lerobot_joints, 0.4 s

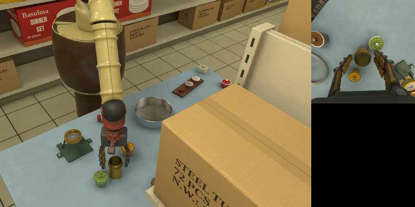R joints 40 60 10 73 0 37 -167, 574 -454 81, 0 0 -100, -80 -60 0, 76. Torso joints 406. Base. Camera 1043 -973 977, -39 66 -64, 82 57 8
{"j1.pos": 39.9, "j2.pos": 60.1, "j3.pos": 9.7, "j4.pos": 72.7, "j5.pos": 0.1, "j6.pos": 37.2, "j7.pos": -166.8, "grip.pos": 57, "t1.pos": 405.6, "forward.pos": 0.0, "left.pos": 0.0, "turn_left.pos": 0.0}

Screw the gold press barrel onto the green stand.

{"j1.pos": 40.0, "j2.pos": 60.2, "j3.pos": 9.7, "j4.pos": 72.6, "j5.pos": 0.1, "j6.pos": 37.4, "j7.pos": -166.8, "grip.pos": 27, "t1.pos": 405.6, "forward.pos": -0.1, "left.pos": -0.2, "turn_left.pos": 0.0}
